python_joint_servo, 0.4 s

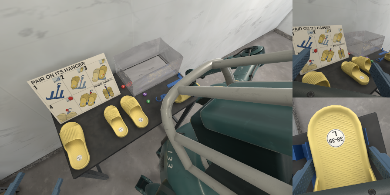R joints 52 99 -97 116 -121 63 144, 208 -533 19, -13 -30 -95, -92 40 0, 98. L joints 10 28 37 108 -72 93 -55, 417 323 313, 48 -87 -7, -87 -47 -12, 110. Torso joints 428. Base. Camera 151 150 830, 29 -46 -84, -81 -58 4
right.servo_j([0.915, 1.732, -1.691, 2.023, -2.117, 1.100, 2.519])
right.gripper.move(0.098)
left.servo_j([0.178, 0.488, 0.644, 1.884, -1.263, 1.618, -0.964])
left.gripper.move(0.110)
torso.move(0.428)
base.move(0.000, 0.000, 0.000)

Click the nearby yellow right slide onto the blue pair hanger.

right.servo_j([1.032, 1.827, -1.664, 2.112, -2.050, 1.220, 2.438])
left.servo_j([0.177, 0.487, 0.644, 1.883, -1.263, 1.619, -0.966])
